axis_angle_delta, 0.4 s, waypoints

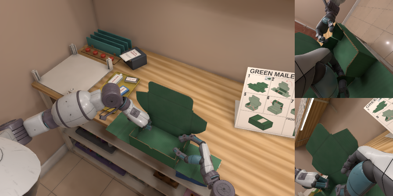R 686 -93 881, -1 98 -20, 98 5 20, 36, tips 27 32 153, 30 88 154, 8 89 155. L 725 124 835, 40 6 -92, -3 100 6, 0, tips 25 -46 132, 28 -65 136, 9 -56 78. Base. Camera 156 -316 1770, 56 40 -72, 55 -84 -4

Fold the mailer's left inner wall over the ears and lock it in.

right position: 0.0 0.1 -1.5; rotation: 0.21 0.98 0.00 1.2; gripper: 4.8; thumb: -1.8 -1.2 0.0; index: 0.0 0.0 0.0; middle: -0.5 -0.1 0.0
left position: 0.3 0.1 -0.6; rotation: 0.25 0.94 0.21 0.7; thumb: 0.0 0.3 0.0; index: 0.0 -0.2 0.0; middle: 0.0 0.0 0.1
base: 0.0 0.0 0.0
